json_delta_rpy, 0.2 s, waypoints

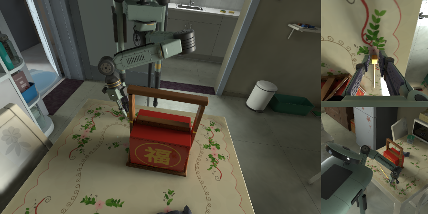R 612 -166 790, 19 27 -94, -82 57 0, 25. Base. Camera 1245 -210 1346, -73 26 -63, 27 96 9

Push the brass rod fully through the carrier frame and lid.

{"arm": {"position": {"x": 0.3, "y": -0.3, "z": -5.4}, "rotation": {"roll": -0.1, "pitch": 0.0, "yaw": 0.0}}, "base": {"forward": -0.1, "left": 0.1, "turn_left": 0.0}}
